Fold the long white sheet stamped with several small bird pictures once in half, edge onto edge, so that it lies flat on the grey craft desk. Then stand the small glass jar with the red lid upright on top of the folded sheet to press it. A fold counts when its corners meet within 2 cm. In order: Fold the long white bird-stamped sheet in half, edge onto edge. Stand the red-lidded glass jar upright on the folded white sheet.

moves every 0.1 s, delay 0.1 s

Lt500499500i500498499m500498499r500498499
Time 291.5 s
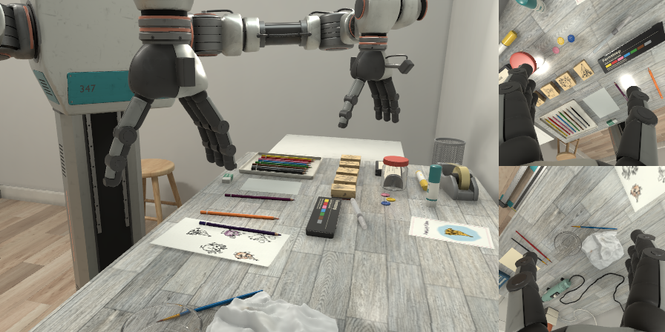C515 R476534378500600500581500559126t500425645i523574647m500574647r477574647e395472395 L565537486500600500419500441126t500576645i523426647m500426647r477426647e561489568

Lt500502498i500485493m500485493r500485493
Lt500489504i500483491m500483491r500483491
Lt500472508i500483490m500483490r500483490
Lt500472508i500484489m500484489r500484489
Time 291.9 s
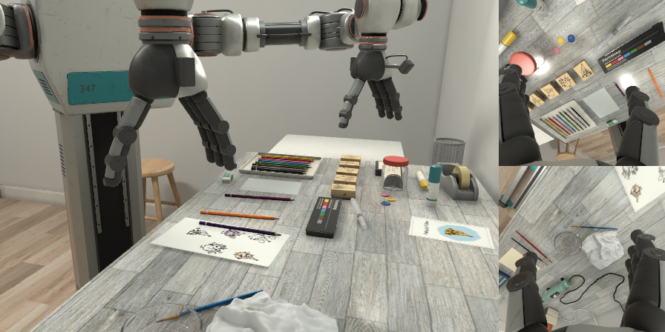C515 R476534378500600500581500559126t500425645i523574647m500574647r477574647e395472395 L565537486500600500419500441126t500572646i523412640m500412640r477412640e561489568

Lt500467504i500486489m500486489r500486489
Lt500466500
Lt500467498i500497497m500497497r500497497
Lt500469495i500495495m500495495r500495495
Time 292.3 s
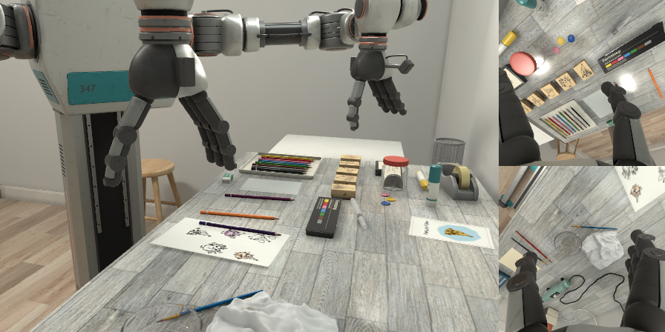C515 R476534378500600500581500559126t500425645i523574647m500574647r477574647e395472395 L565537486500600500419500441116t500533652i523400631m500400631r477400631e561489568

Lt500470492
Lt500470488
Lt500471485i500496496m500496496r500496496
Lt500477483
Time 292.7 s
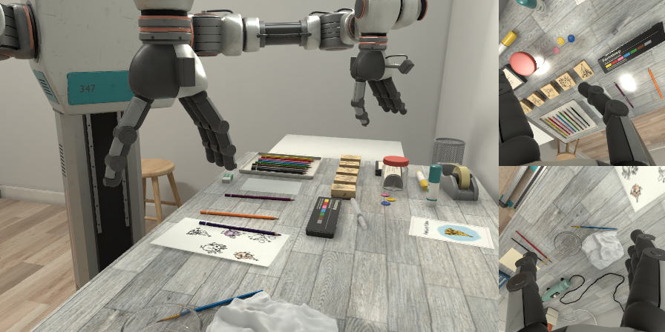C515 R476534378500600500581500559126t500425645i523574647m500574647r477574647e395472395 L565537486500600500419500441084t500499644i523398630m500398630r477398630e561489568

Lt500482482
Lt500488483i500497497m500497497r500497497 B499501495
Lt500491483 B497504481
Lt500494483 B494509464
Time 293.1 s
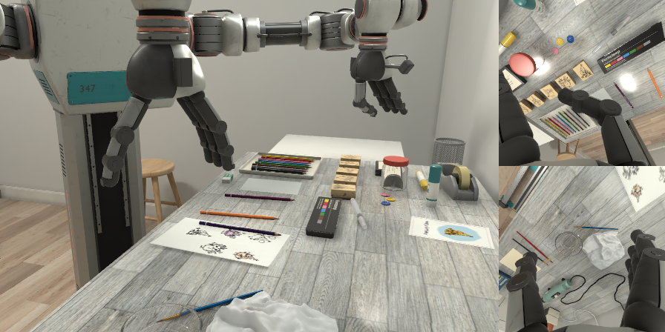C515 R474534378500600500581500558126t500425645i523574647m500574647r477574647e394472396 L565537484500600500419500442063t500478625i523397629m500397629r477397629e561489567

Lt500496484i500498498m500498498r500498498 B490512450
Lt500498489 B488513441
B487514437
Lt500500496 B487512440
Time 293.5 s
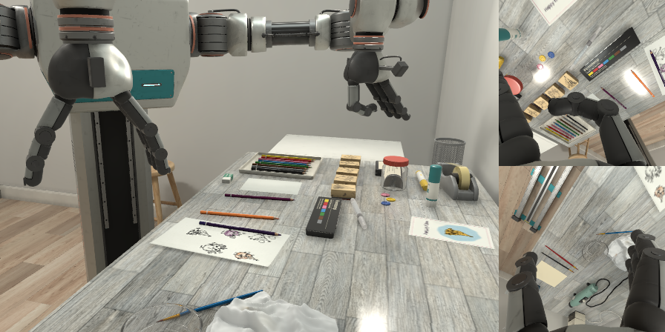C515 R450534375500600500590500544126t500425645i523574647m500574647r477574647e376472404 L557537466500600500410500455059t500474606i523397629m500397629r477397629e566489551

Lt500501495 B489510449
Lt500501496 B492507463
Lt500501497 B495503480
Lt500501496
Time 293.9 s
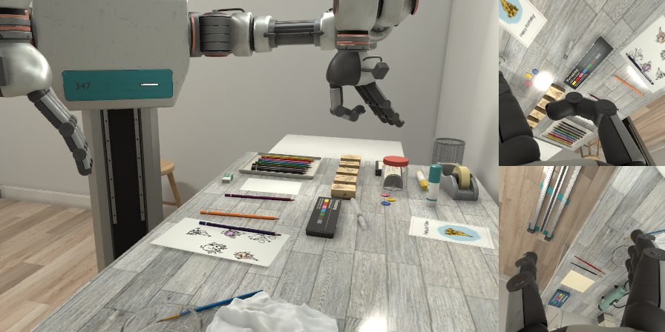C515 R428534376500600500595500531126t500425645i523574647m500574647r477574647e357472417 L547537451500600500405500469060t500474602i523397629m500397629r477397629e567489532

Lt500501496
Lt500501497
Lt500501498
Lt500501499
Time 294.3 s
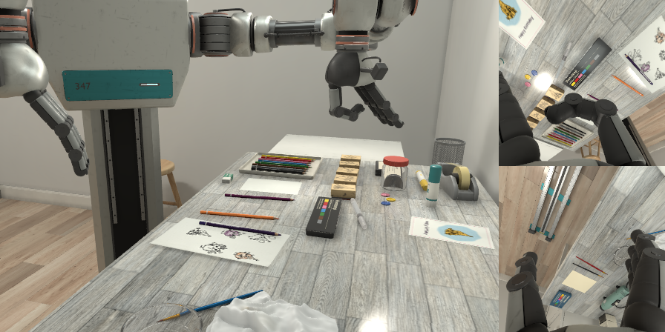C515 R428534376500600500595500531126t500425645i523574647m500574647r477574647e356472418 L547537451500600500405500469061t500475598i523397629m500397629r477397629e567489531

hold
hold
hold
R506502506500493500500t500505500i500495500m500495500r500495500 L499502496500492500500
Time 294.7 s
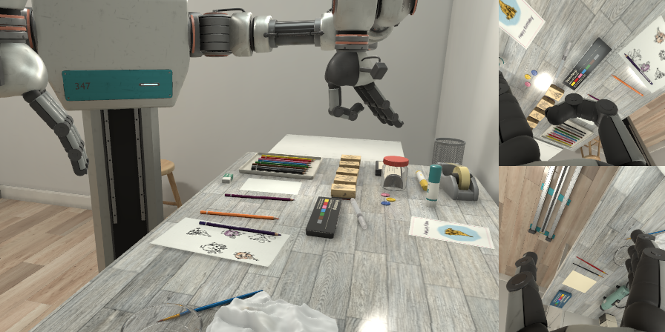C515 R428534376500600500595500531126t500425645i523574647m500574647r477574647e356472418 L546537451500600500405500469062t500476597i523397629m500397629r477397629e567489531

R513503512500484500500t500511500i500489500m500489500r500489500 L497504492500484500500
R519505516500478500500t500511500i500489500m500489500r500489500 L497506489500478500500
R522507520500474500500t500510499i500491499m500491499r500491499 L496508486500474500500
R525507523500470500500i500496499m500496499r500496499 L495509484500471500500
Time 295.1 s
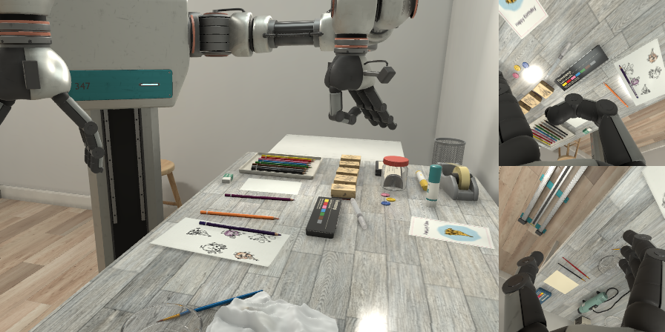C515 R434536382500600500584500555110t500435646i523562647m500562647r477562647e359472418 L545539447500600500417500445062t500476597i523397629m500397629r477397629e567490528

R526507524500468500500t500499500i500497500m500497500r500497500 L495510484500468500500
R527509524500468500500t500499500i500499500m500499500r500499500 L495511484499468500500
R527511524500468500500t500501500 L495513484499468500500
R527511525500468500500t500502500i500498500m500498500r500498500 L495514483500467500500
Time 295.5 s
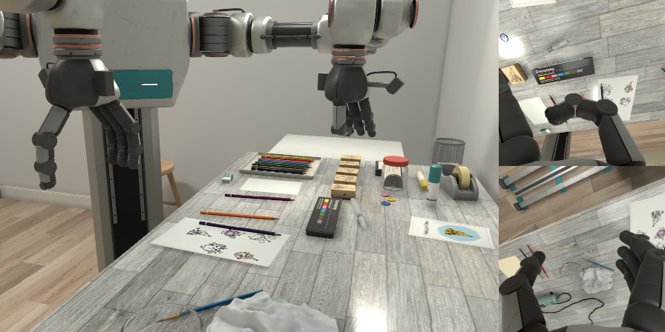C515 R446540393500600500548500588104t500437645i523559647m500559647r477559647e366474419 L543544440500600500452500412062t500476597i523397629m500397629r477397629e565492521

R527511525500468500500t500507501i500496501m500496501r500496501 L494515483500467500500e494502483
R526513524500468500500t500502500i500501500m500501500r500501500 L495517484499468500500
R526514524500468500500i500501500m500501500r500501500 L495517484499468499500
R527515525501468500500 L494519483499468499500
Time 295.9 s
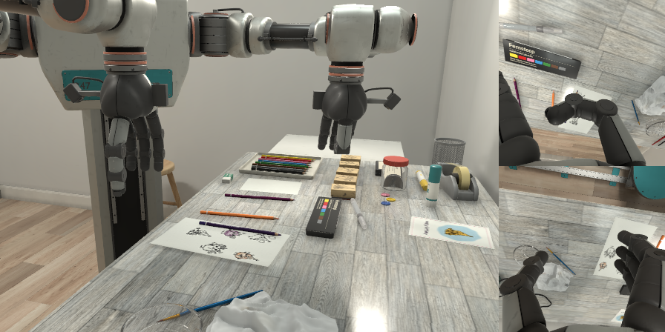C515 R458545404500600499500501600099t500441646i523557647m500557647r477557647e376478420 L541551433500600500500500400062t500476597i523397629m500397629r477397629e562493514

R527516525501468500500 L495520483499467500500
R527517524500468499500 L495521484499467500500
R527517524500468499500 L495522484499468500500
R527518525500468500500 L495523484499468499500
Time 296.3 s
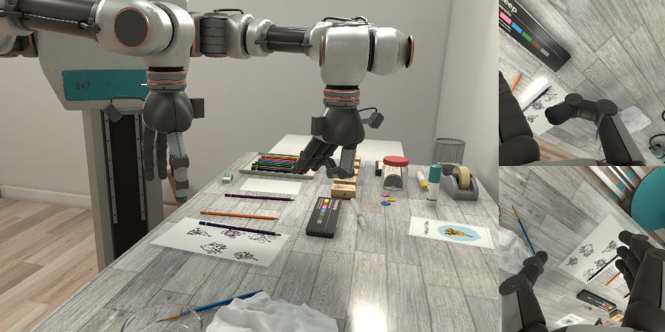C515 R470552415500600500452500588100t500440645i523558647m500558647r477558647e387483423 L538560425501600499549499413062t500476597i523397629m500397629r477397629e559497507

R527519525500468500500 L495524484499468499500
R527521524500468499500 L495525484499470499500
R526521524500468499500 L495523485499472499500
R524520523500470500500 L496519488499476499500
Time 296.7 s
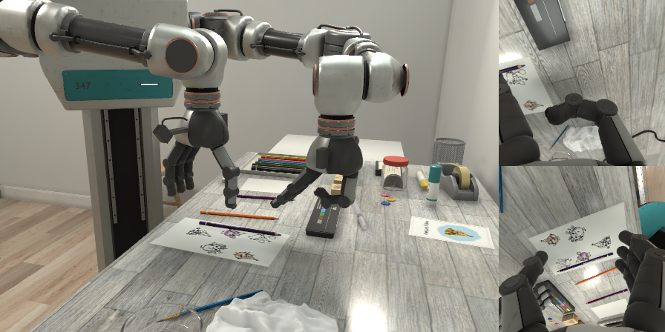C515 R482561426500600500416500554100t500440645i523558647m500558647r477558647e399489428 L536571418502600499583497445062t500476597i523397629m500397629r477397629e554503500

R523519521500472500500 L497515491499482500500
R520516518499476499500 L498508496499490500500
R515513514499482499500
R508507508500490499500 L500500500
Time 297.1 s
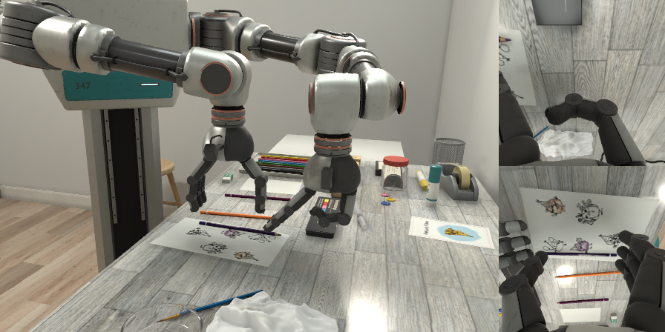C515 R491569434500600500401500517100t500440645i523558647m500558647r477558647e409495435 L535576415503600499594497465062t500476597i523397629m500397629r477397629e551506496

hold
R500500500500500500500
hold
hold
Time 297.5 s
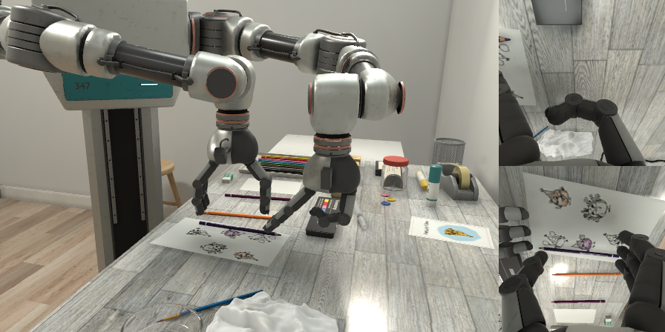C515 R493570435500600500401500512100t500440645i523558647m500558647r477558647e411497437 L535576415503600498594496465062t500476597i523397629m500397629r477397629e551506496

R500505501 L501506500
R500511501 L501513500
R501515500 L501517500501500500500
R501517500 L501518500
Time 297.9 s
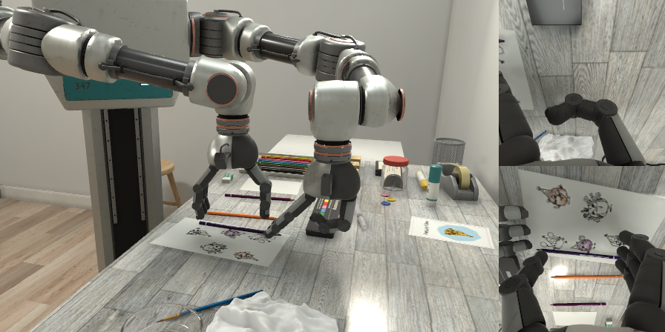C515 R493573436500600500401500512100t500440645i523558647m500558647r477558647e411498437 L535580415503600499594496465062t500476597i523397629m500397629r477397629e551507496

R501516500500499500500 L501516500
R501512500 L501512500
R500506501 L500508500
R500502500 L500506501
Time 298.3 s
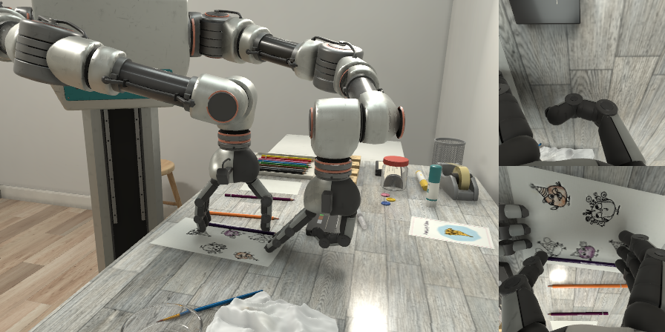C515 R493579436500600500401500511100t500440645i523558647m500558647r477558647e413502439 L536586415503600499594497465062t500476597i523397629m500397629r477397629e549510495

L500504500
R500500500
L500502500
hold
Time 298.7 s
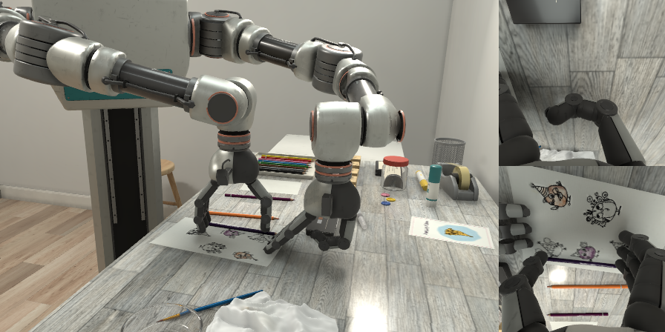C515 R493580436500600500401500511100t500440645i523558647m500558647r477558647e413503439 L536587415502600500594498465063t500476597i523396628m500396628r477396628e549511495

R500501500
R500504500
R501507501
R502507503 L500502499
R502505505 L500502497
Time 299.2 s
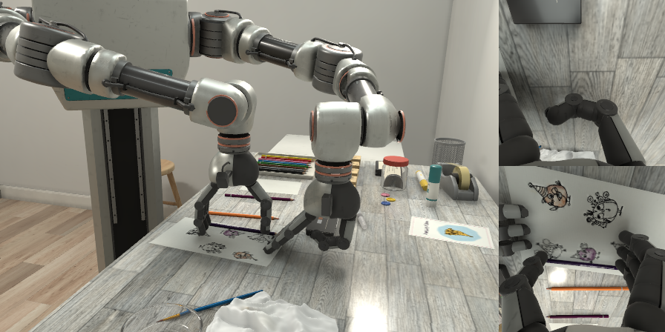C515 R493581436500600500401500511100t500440645i523558647m500558647r477558647e413504439 L536587415502600500594498465063t500476597i523396628m500396628r477396628e549511495

R503503508 L499503496
R503501510 L498503496
R503501510 L499503497
R503500509500501500500
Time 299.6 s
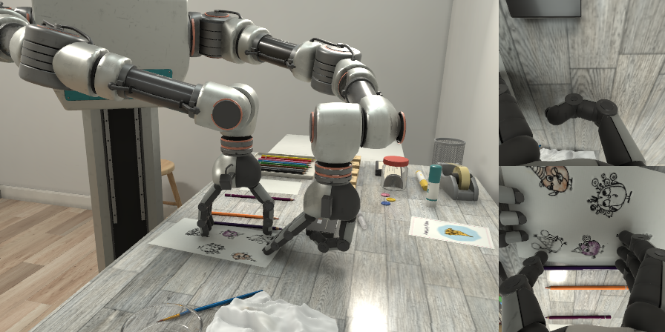C515 R494583440500600500401500511100t500440645i523558647m500558647r477558647e414504440 L535587414502600500594498465063t500476597i523396627m500395627r477395627e548511494

R503500509 L500502499499499498500
R503500509
hold
R501500501
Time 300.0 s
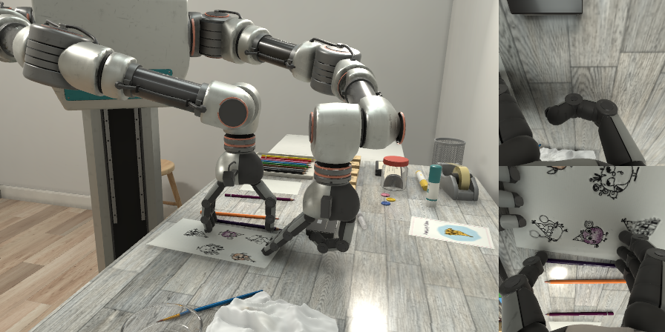C515 R496583444500600500401500512100t500440645i523558647m500558647r477558647e415504441 L535587413502600499594498465063t500476597i523395627m500395627r477395627e548512493

R500496497
R499492496
R499490495
R499489496
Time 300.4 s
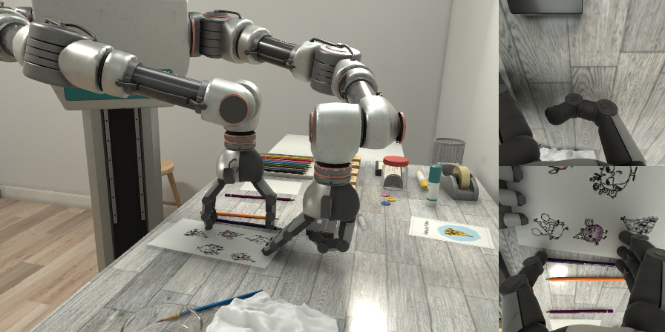C515 R496581443500600500401500512100t500440645i523558647m500558647r477558647e415503441 L535587413502600499594498465063t500476597i523395627m500395627r477395627e548512493

R499493498
R500498499
hold
hold
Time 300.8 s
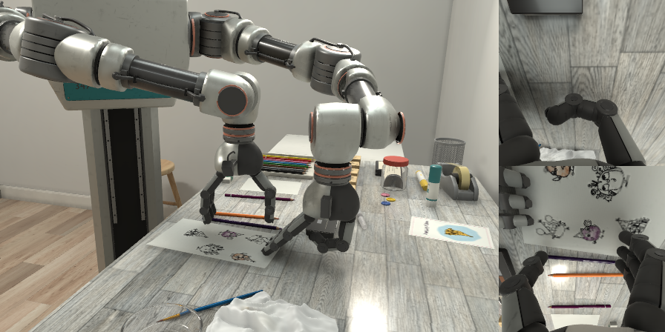C515 R495578442500600500401500512100t500440645i523558647m500558647r477558647e414501440 L535587413502600499594498465063t500476597i523395627m500395627r477395627e548512493

hold
hold
hold
R500501499
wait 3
R492497499499502496500
R483493499498504491500
R475489499498506487500
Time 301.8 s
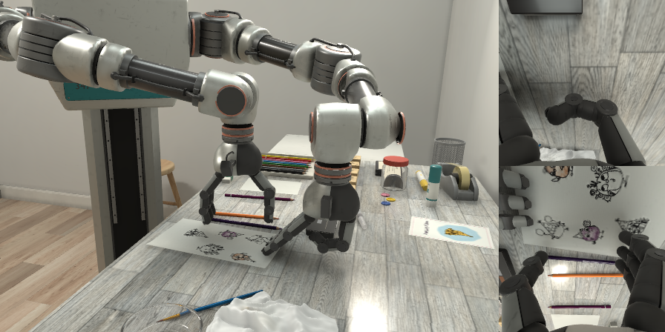C515 R494577442502600499401502513100t500440645i523558647m500558647r477558647e412500438 L535587413502600499594498465063t500476597i523395627m500395627r477395627e548512493

R471488500497507486500e454480470 L498502501e501500500
R469488500497508485500e453478474 L493502503e501497499
R469488500498508485500 L487502505
R467489500497506485500 L481502507500499498500
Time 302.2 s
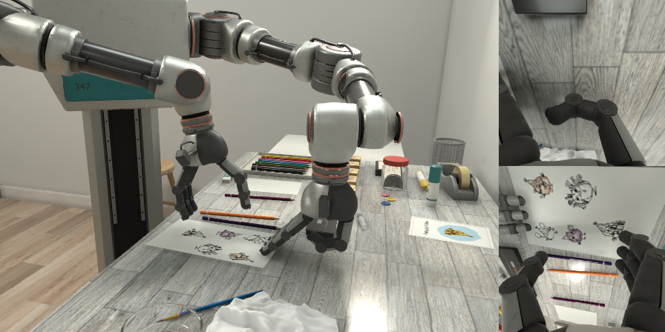C515 R482572442523597492406525523100t500440645i523558647m500558647r477558647e392492425 L534587414502600499594498465063t500476597i523395627m500395627r477395627e548511494

R465492502496505485500 L476503509
R464494503496503484500 L475503509500499499500
R462497504496501484500 L476503509
R461499505495501484500 L479502508500499498500
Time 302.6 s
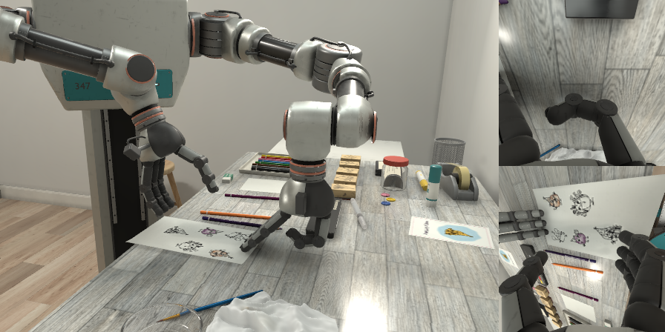C515 R468568442546587484417548527100t500440645i523558647m500558647r477558647e371487418 L524587417502600499594498467063t500476597i523395627m500395627r477395627e549511494

R461499505495500483500 L484502507
R462501504495500484500 L491503504
R465504504495500485500e443532505 L496503501
R474514503495500486500
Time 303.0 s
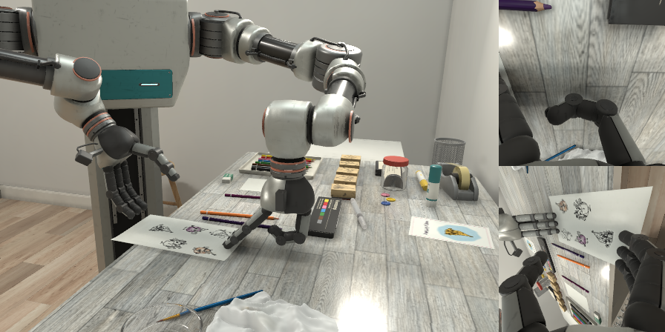C515 R451567444566572478432570523100t500440645i523558647m500558647r477558647e346495416 L517587420502600500595498468063t500476597i523395627m500395627r477395627e549511494

R484523502496500487500e455557518
R495526501497500490500e457575529
R503525498497500494500e463583540
R510519494498501496500e481565535
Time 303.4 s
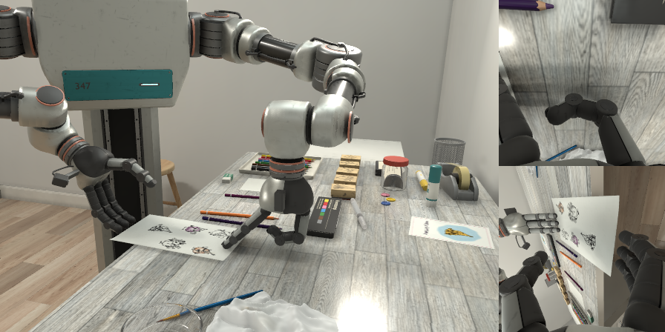C515 R443575445579556475447583519100t500440645i523558647m500558647r477558647e325519424 L517587420502600500595498467063t500476597i523395627m500395627r477395627e548511494

R517511492e501538519
R521505492499500499500e513519506
R519502494
R512500496
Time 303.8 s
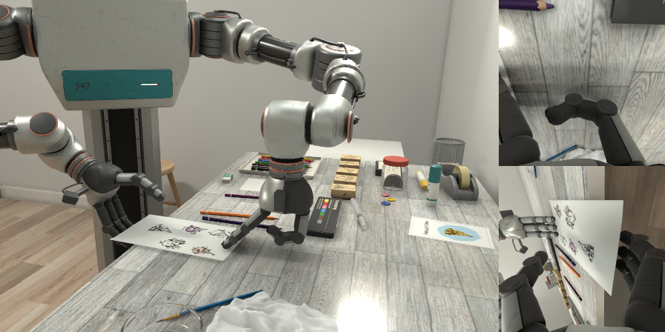C515 R450580443580553473450585517100t500440645i523558647m500558647r477558647e323538433 L517587420502600500595498467063t500476597i523395627m500395627r477395627e548511494

hold
R501500499
hold
hold
R499495500
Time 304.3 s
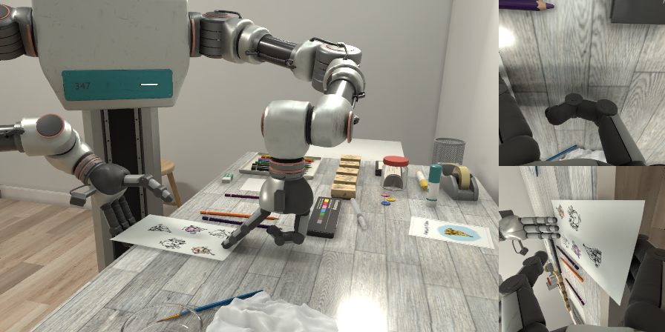C515 R453580442580553473450585517100t500440645i523558647m500558647r477558647e326539433 L517587420502600500595498467063t500476597i523395627m500395627r477395627e548511494

R498486501500501500500
R499479500
R501474499e504486491
R504472498e508484489
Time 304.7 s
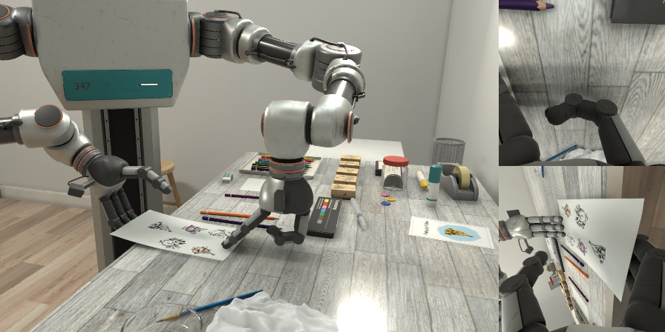C515 R452575442580553472450585517100t500440645i523558647m500558647r477558647e326537432 L517587420502600500595498467063t500476597i523395627m500395627r477395627e548511494

R508472497e511486490
R511473496e514486490
R513473495500501501500e517486489
R515474494e519485489
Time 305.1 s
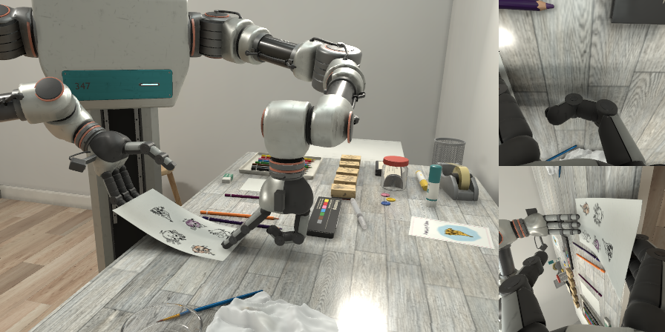C515 R455562441580553472450585517100t500440645i523558647m500558647r477558647e330531427 L517587420502600500595498467063t500476597i523395627m500395627r477395627e548511494

R518476494501500501500
R520478493
R521481492500500501500
R523484491500500501500
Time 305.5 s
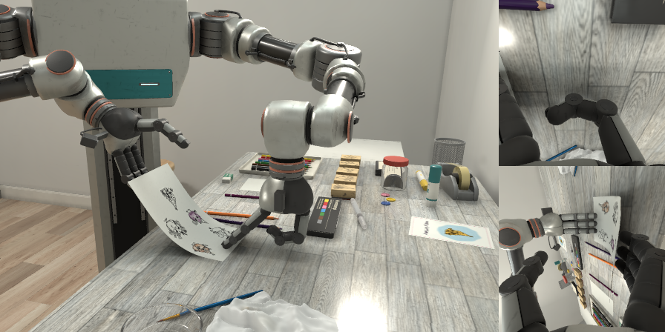C515 R463552438579554472449584519100t500440645i523558647m500558647r477558647e339524422 L517587420502600500595498467063t500476597i523395627m500395627r477395627e548511494

R526487491501500501500
R527493491501500502500
R527499490500500502500e526492497
R525506491501500503500
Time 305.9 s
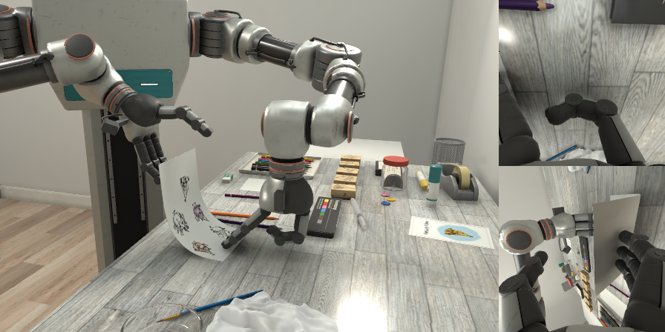C515 R474546434578557473447582519100t500440645i523558647m500558647r477558647e351520420 L517587420502600500595498467063t500476597i523395627m500395627r477395627e548511494

R523512492501500503500
R520518492501500504500
R516523494502500505500
R512523496502500504500
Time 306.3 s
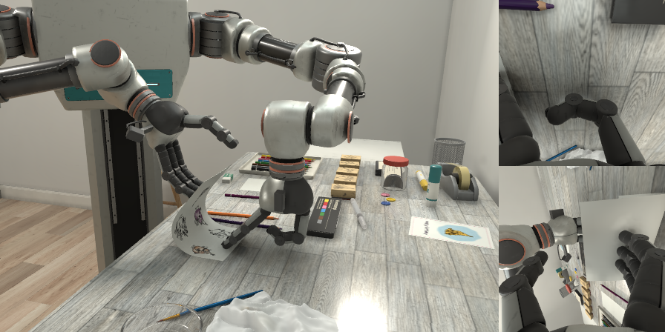C515 R484551430575561473442579520100t500440645i523558647m500558647r477558647e361519420 L517587420502600500595498467063t500476597i523395627m500395627r477395627e548511494

R508520497501500503500
R504513498
R501505499500500501500i500501500r500501500
hold
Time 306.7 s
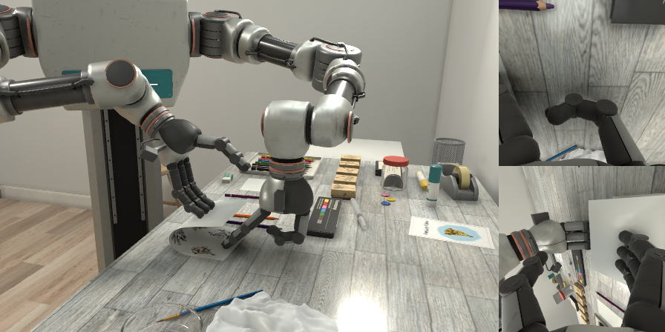C515 R488559429571565475439576522100t500440645i523558647m500558647r477558647e365522422 L517587420502600500595498467063t500476597i523395627m500395627r477395627e548511494

hold
R500501500 L501499500
R500502500 L503496498
R500503500 L510494494499501499500
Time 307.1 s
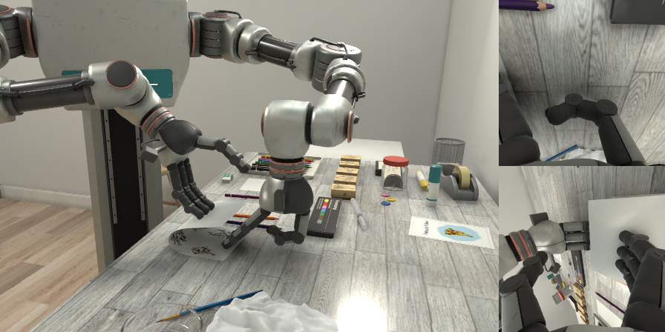C515 R487559429571566475438575522100t500440645i523558647m500558647r477558647e366522422 L517587420502600500595498467063t500476597i523396628m500396627r477396627e548511494

R500503500 L518494492
R500507500 L520496492
R500512500 L517497493
R500514499500500499500e498504501 L509498496
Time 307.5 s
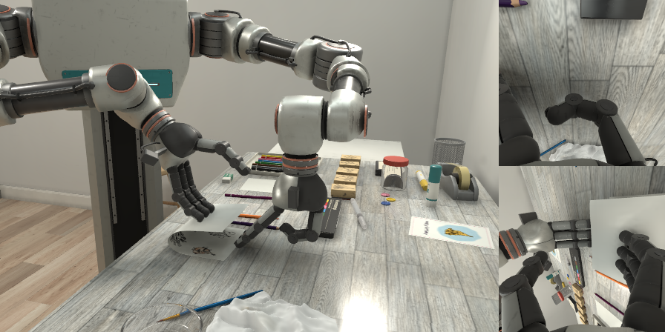C515 R487561429571566475438575522100t500440645i523558647m500558647r477558647e365523422 L524585417503600499594497467062t500476597i523396628m500396628r477396628e549510494

R500515499e498506502 L500498499
R499516500e498509503 L489496504
R500515501500500499500 L480495507
R500513501i500501499r500501499 L477498508
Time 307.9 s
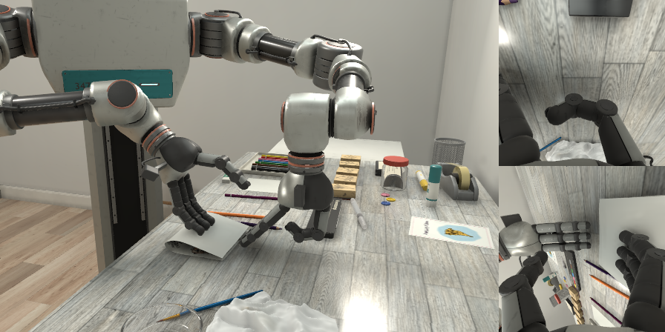C515 R487568429572565475439576522100t500440645i523558647m500558647r477558647e365526423 L524584417503600499594497467062t500476597i523396628m500396628r477396628e549509494

R499511500 L477502508
R500507500 L484507506
L491510503
Rr500501500 L496510501
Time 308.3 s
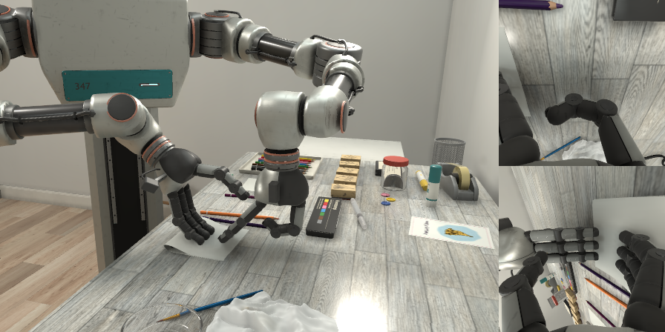C515 R487572429572564475439576522100t500440645i523558646m500558647r477558646e364529424 L515584420503600499594496467062t500476597i523396628m500396628r477396628e548510494

Rm500501500 L498509501
hold
L500504500
Ri500501501
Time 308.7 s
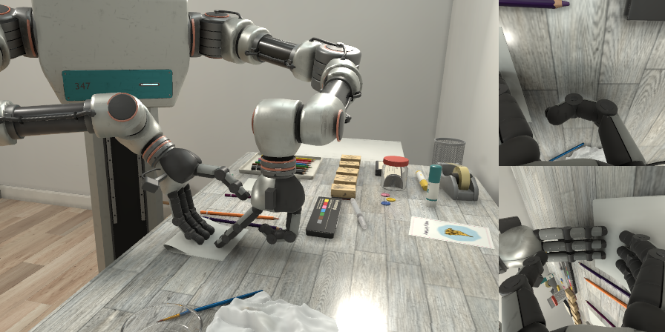C515 R487572429572565475439576522100t500440645i523558646m500558647r477559646e364529424 L513587420502600499594498467062t500476597i523396628m500396628r477396628e548511494

hold
R500500500r500501501 L500503500
R500495501500499501500
R498489504501499503500
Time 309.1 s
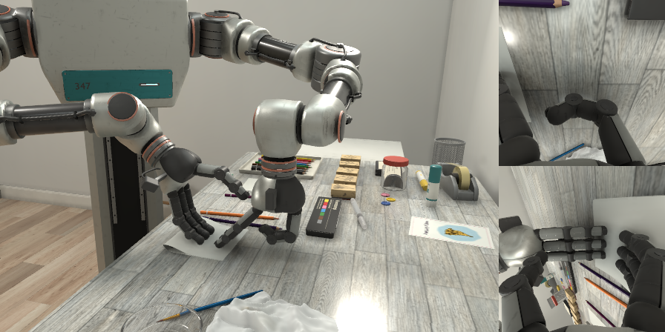C515 R487572429572565475439576522100t500440645i523558647m500558647r477558647e364529424 L513587420502600499594498467063t500476597i523396628m500396628r477396628e548511494

R494488513502499505500
R490491523502500505500r500499500
R488498526502500506500i500499500
R488504523502500506500e504497500
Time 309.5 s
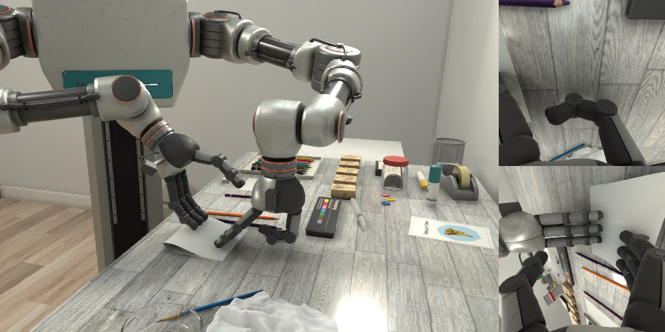C515 R484568437567570477433571523100t500441645i523559647m500558647r477559647e365526423 L513587420501600499594498467063t500476597i523396628m500396628r477396628e548512494

R493509514502500504500e503499500
R497514507501500502500
R499515502
R500512500
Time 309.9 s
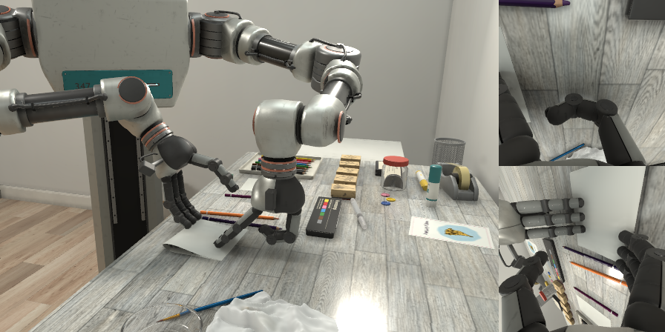C515 R481572442563574478430567524100t500440645i523558647m500558647r477558647e366526423 L513587420501600499594498467063t500476597i523396627m500396627r477395627e548512493

R500503499
R500496496i500502500
R498490489i500503499r500502499
R494488480
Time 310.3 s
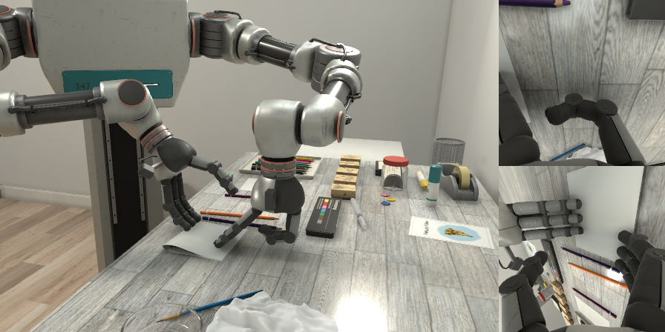C515 R480572441563574478429567524100t500440645i523558647m500558647r477558647e366527423 L513587420502600499594498467063t500476597i523395627m500395627r477395627e548512493

R490491470
R488497464i500499500
R490503469i500499500
R494508480
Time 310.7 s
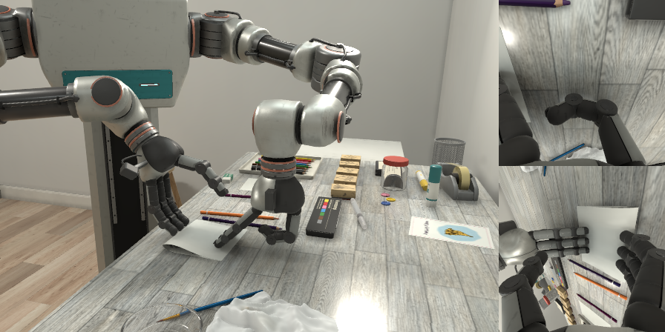C515 R476569428563574478430567524100t500440645i523559646m500558647r477559646e359523421 L513587420502600499594498467063t500476597i523395627m500395627r477395627e548512493

R497512490
R499514496 L501501500
R500511499 L502496500
R500508500 L503488500
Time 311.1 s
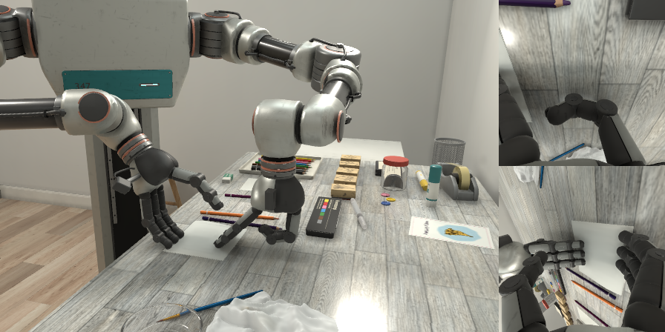C515 R475574424563574479430567524099t500440645i523557646m500557647r477558646e356525421 L513587420502600499594498467063t500476597i523396628m500396628r477396628e548511493

Ri500502501r500501501 L505480501
Ri500504501r500503501 L506475503
R501506499i500505500m500505499r500504500 L506474505
Rr500505500 L506476506
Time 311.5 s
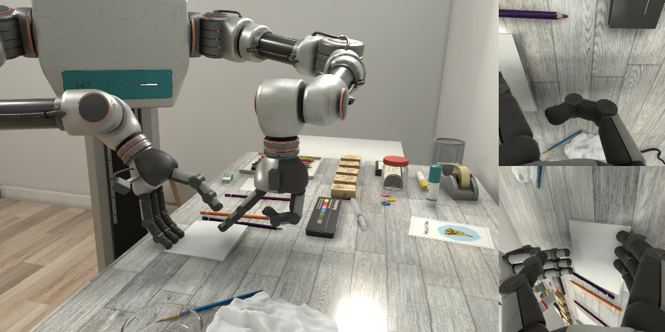C515 R474574425563575479429566524097t500440645i523555647m500555647r477555647e356525422 L515578422503600499594496467062t500476597i523396628m500396628r477396628e550508495

Ri500507499m500506499 L504486503
Rm500507499r500506499
Ri500508498m500507499r500507499
Rm500508499 L500501499
